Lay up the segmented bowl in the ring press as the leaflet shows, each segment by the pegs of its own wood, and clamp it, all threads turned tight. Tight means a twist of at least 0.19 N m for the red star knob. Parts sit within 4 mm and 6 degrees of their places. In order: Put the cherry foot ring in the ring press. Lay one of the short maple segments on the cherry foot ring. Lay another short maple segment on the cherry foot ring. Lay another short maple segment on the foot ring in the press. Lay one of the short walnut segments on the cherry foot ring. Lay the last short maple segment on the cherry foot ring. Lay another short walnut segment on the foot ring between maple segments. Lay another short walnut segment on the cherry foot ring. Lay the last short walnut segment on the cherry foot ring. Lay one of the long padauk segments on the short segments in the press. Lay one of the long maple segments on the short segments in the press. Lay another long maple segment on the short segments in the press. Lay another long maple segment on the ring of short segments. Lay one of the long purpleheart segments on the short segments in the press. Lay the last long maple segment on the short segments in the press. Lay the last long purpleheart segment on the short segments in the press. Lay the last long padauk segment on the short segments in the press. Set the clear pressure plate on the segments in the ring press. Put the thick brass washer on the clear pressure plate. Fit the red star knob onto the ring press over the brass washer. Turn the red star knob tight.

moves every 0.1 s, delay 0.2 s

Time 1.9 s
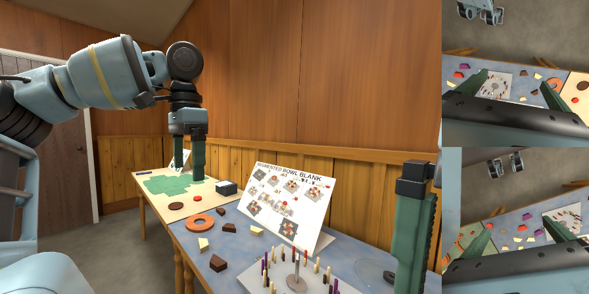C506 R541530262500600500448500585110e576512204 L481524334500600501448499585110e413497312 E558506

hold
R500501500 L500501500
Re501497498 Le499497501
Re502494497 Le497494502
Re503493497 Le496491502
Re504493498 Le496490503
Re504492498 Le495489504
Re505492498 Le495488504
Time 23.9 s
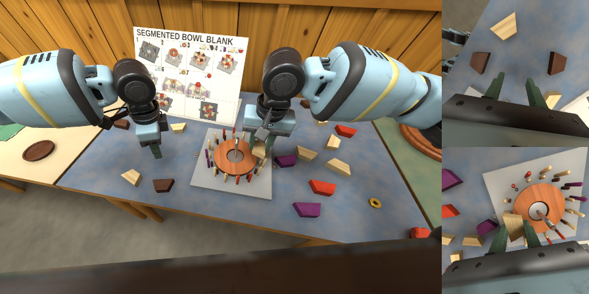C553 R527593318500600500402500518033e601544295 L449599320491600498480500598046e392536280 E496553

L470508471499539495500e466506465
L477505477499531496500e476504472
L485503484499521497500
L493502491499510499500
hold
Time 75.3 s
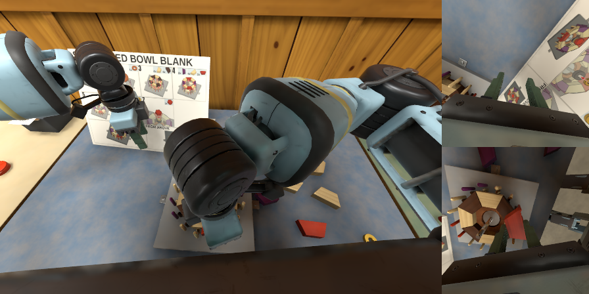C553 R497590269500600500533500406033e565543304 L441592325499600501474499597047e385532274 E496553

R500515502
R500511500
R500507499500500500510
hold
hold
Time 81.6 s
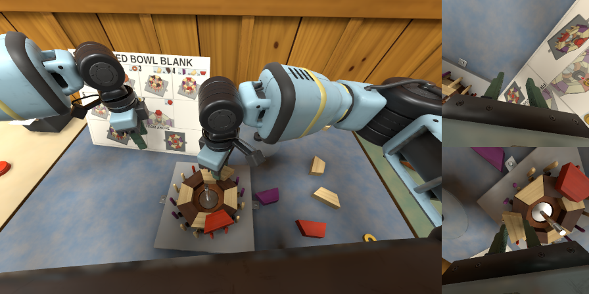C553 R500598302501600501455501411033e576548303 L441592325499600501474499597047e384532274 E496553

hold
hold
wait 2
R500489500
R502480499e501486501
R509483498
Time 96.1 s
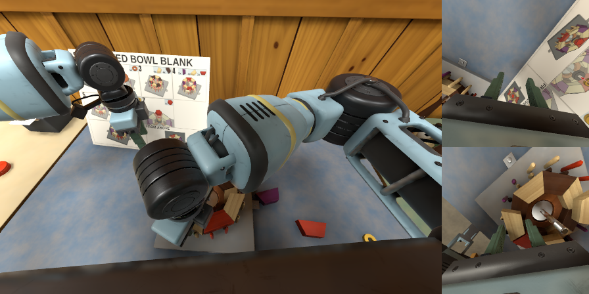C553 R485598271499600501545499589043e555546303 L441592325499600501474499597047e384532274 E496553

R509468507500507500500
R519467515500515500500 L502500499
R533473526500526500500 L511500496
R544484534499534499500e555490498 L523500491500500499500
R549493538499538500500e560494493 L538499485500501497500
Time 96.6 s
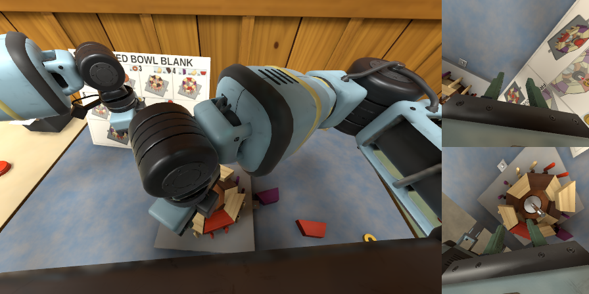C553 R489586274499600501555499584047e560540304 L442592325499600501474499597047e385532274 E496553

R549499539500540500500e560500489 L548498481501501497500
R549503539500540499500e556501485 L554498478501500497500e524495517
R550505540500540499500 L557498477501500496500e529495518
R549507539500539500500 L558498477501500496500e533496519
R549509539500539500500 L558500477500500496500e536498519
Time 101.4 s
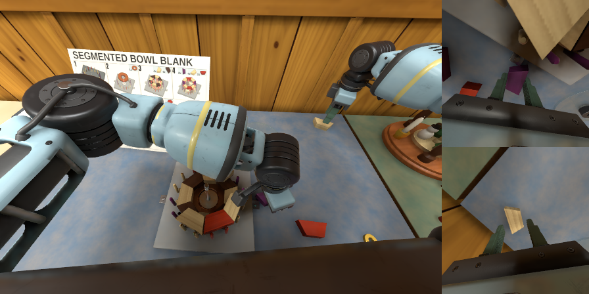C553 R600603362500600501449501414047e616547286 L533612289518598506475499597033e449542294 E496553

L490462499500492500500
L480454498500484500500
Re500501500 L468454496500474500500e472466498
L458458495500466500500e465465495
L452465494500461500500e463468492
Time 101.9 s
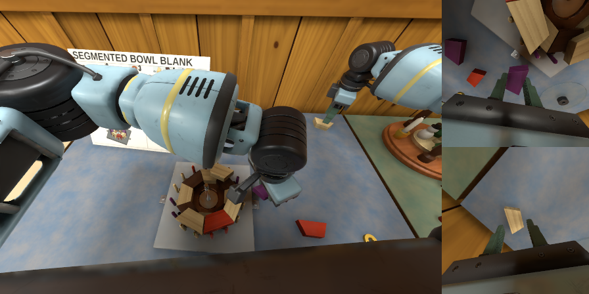C553 R600603362500600501449501414047e615547286 L527594288517598509458499591033e444533294 E496553

L448472493500458501500
L447479493499457501500
L447486493499457500500
L445495493500457500500e462485485
L446504492500458501500
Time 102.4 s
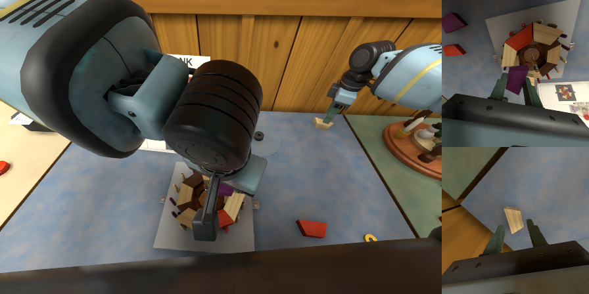C553 R600603362500600501449501414047e616547286 L500577284507598519407499536033e424516289 E496553

L454517492500463501500
L464528494500471500500
L478528496499482500500
L491523498499492500500
L498513499
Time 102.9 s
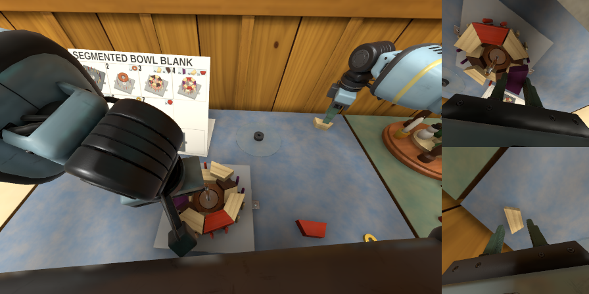C553 R600603362500600501449501414047e616547286 L476585281494598520404500471033e406515283 E496553

hold
R500500500
hold
R500502500 L500501501
R500509499500499500500 L501505502500499500500
R500517497 L501509503
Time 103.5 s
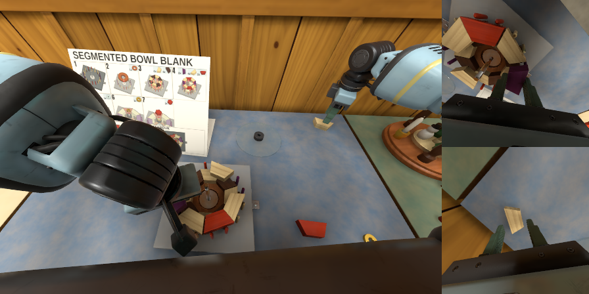C553 R600603362500600501449501414047e616547286 L475590280493598519405500468033e405519284 E496553

R500517497500499501500 L501512503
R500513499 L500514501e503504502
R500508500 L500512498e504503502
R500504500500500500460 L500508497e502504502
R499500500500500500460 L500505498e500505502
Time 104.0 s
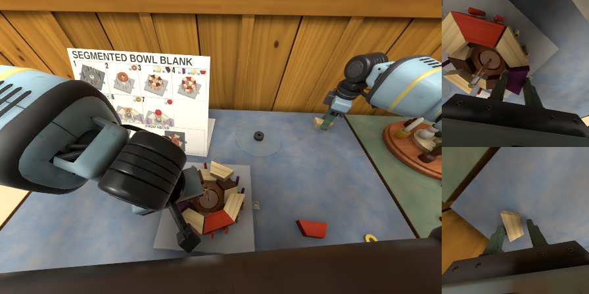C553 R600610361499600501451500413047e616550285 L475595281493598519406500467033e406521285 E496553

R499501500500500500461 L500504499500500500510e502502501
Le501499500
hold
L500499500
hold
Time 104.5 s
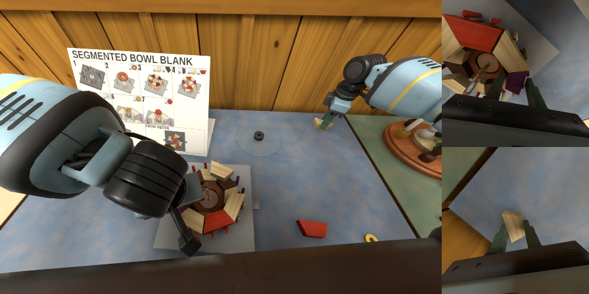C553 R600610361499600501451500413033e616550285 L475597280493598519406500467043e407522286 E496553

hold
R500493500 L500490500
R497485498500499500500e502489499 L499481501500501500500
R487483493500495500500e504489497 L495482506500505500500
R476486487500490500500 L490488512499511500504
R465489481499487499500 L481494519497520499500
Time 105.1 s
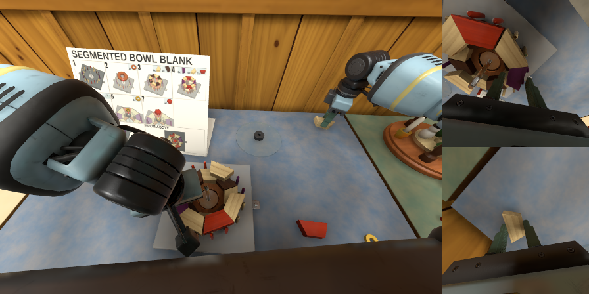C553 R599608361499600501451500413033e616548285 L475593280493598519405500468043e406520284 E496553

R458488477499485500500 L472498525496528499500
R455489476500483500500 L466502524496532500500
R456489476500483500500 L465503520496534501500
R456490475499483501500e496494504 L464503515497536501500
R454491475499483501500 L461503510497537502500
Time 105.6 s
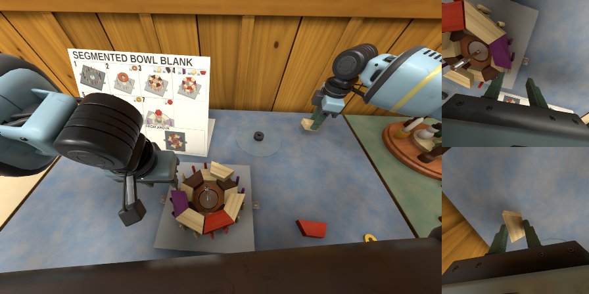C553 R581601350500600501475501403033e619547283 L463591291501599515400500508047e387523274 E496553

R452490474500482500500 L458504504497538503500
R450491473500481500500 L455505497496540503500e472507466
R448491472499481500500 L453505490497541504500
R448491471499481500500e477495516 L454504484498539504500
R448491471500480500500e475494516 L459504481498534504500
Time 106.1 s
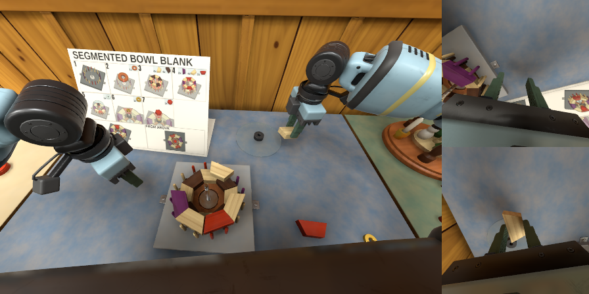C553 R555596336500600501509501400033e614545287 L441593294505600505429499571047e370529257 E496553

R448492472500480501500e471496517 L470503484499525503500
R448494472500481500500e466497518 L481502489499516502500
R448494472500480500500e463497517 L491501495499508502500
R447494472500480500500e459497516
R447494471499480501500e457497514
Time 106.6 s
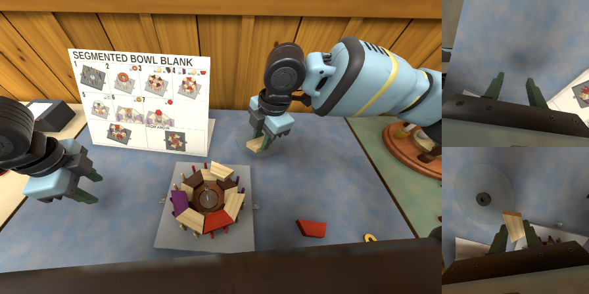C553 R526592321500600501544501410033e599543296 L422595286500600501476499597047e360534240 E496553

R448495471499480500500e452497512 L500500500
R448496472500481500500e451497509
R449498472500481501500e450498505
R452500474500482501500e453499502
R458501477500484501500
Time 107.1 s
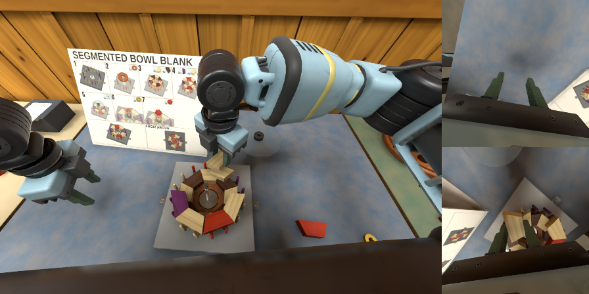C553 R497589305500600501575500434033e573541303 L421595286499600500478500598047e360534239 E496553

R469502483500488500500
R479500489501492500500
R491501495
R498500499
hold
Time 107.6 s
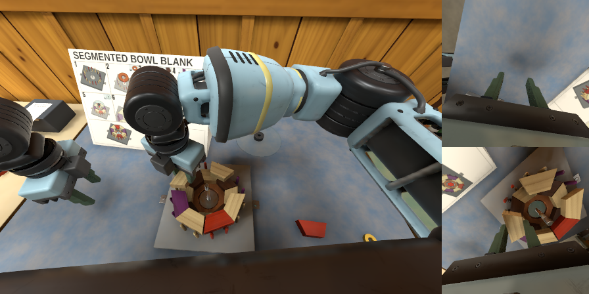C553 R477589294500600501590500455033e553541303 L421595286499600500478500598047e360534240 E496553

hold
R501502503
R502504506499500500500
R502506505
R501507502
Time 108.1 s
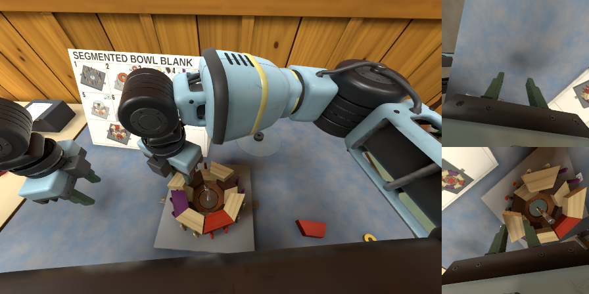C553 R476590294500600501590501456033e553541303 L421595286499600500478500598047e360534240 E496553

R500510500
R500513499
R500513499
R499509499
R498505499
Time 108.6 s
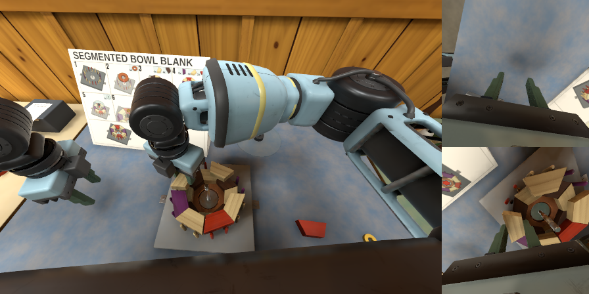C553 R477595295500600500590500456033e553544303 L421595286499600500478500598047e360534240 E496553

R499503499500500500510
hold
hold
hold
hold
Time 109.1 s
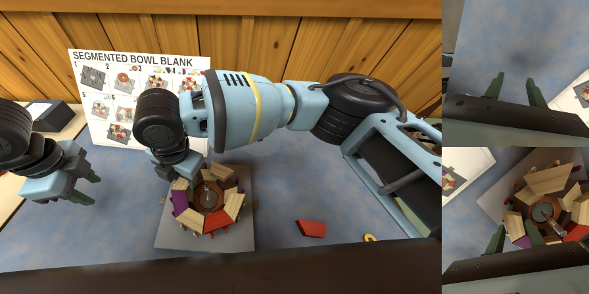C553 R477598294500600500590500456043e553546303 L421595286499600500478500598047e360534240 E496553

hold
R500488500
R502475500500501500504
R511469500500504500500e510481501
R525470501500509500500e524481502
R543478501500515500500e543489502
R557489501500519500500e556496499
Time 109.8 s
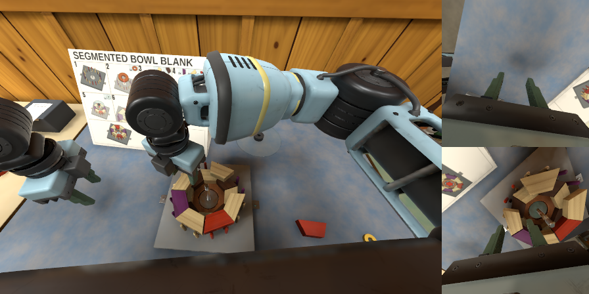C553 R479589295500600500589500453047e555541303 L421595286499600500478500598047e361534240 E496553

R563496502500521500500e563499494
R564501502500522500500e566501488
R564506501499522499500
R564509501499522499500
R564511501499522500500
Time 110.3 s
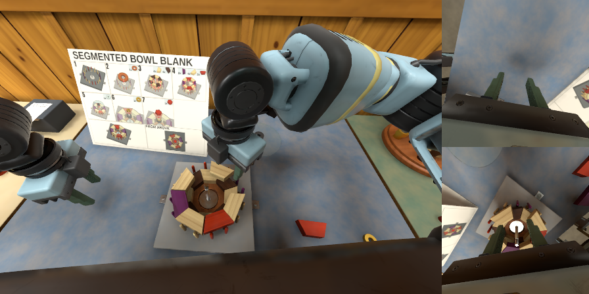C553 R508583296499600501567502426047e585538301 L421595286499600500478500598047e360534239 E496553

R564511501500522500500
R563513501500522499500
R562513501500521499500
R559513501500520500500e546503450
R554513502500518500500e537500452
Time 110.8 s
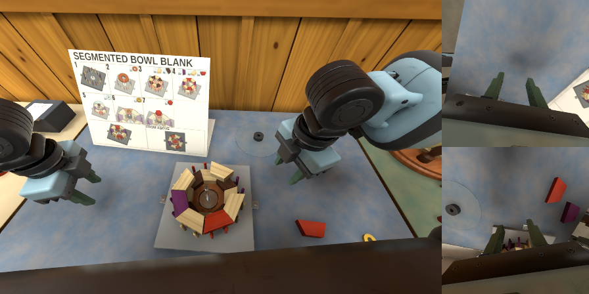C553 R543589296499600501531501405047e619543283 L421595286499600500478500598047e360534240 E496553

R541510501499514499500
R528507501500510499500
R514504501500505499500
hold
R500500500500500500500
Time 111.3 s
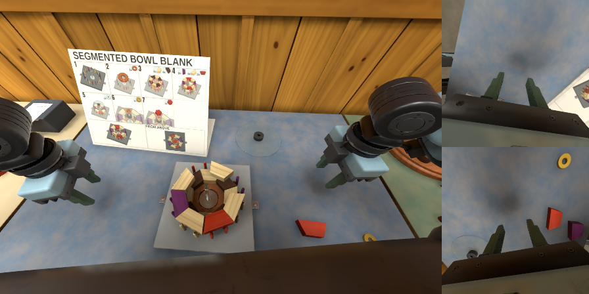C553 R569595297500600501501501400047e637544261 L421595286499600500478499598047e360534240 E496553

hold
B499500499
B491502493
B476504481
B461507470
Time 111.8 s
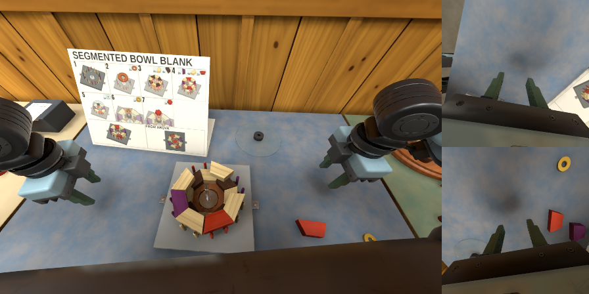C553 R570595297500600501500501400047e637544260 L421595286499600500478500598047e360534239 E496553

L500498495 B453509464
B454509465
B463507472
B478504483
hold
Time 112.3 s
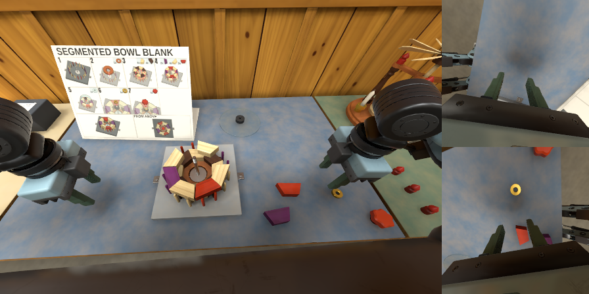C553 R570595297500600501500501400047e637544265 L421595286499600501478499598047e360534241 E496553

hold
hold
hold
hold
hold
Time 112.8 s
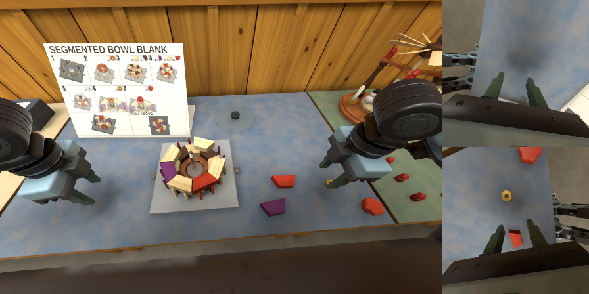C553 R570595297500600501500501400047e638544259 L421595286499600500478500598047e360534239 E496553

hold
L512500500
L526499499500500499500
L541498498500500498500
L551497498501500497500e523488540
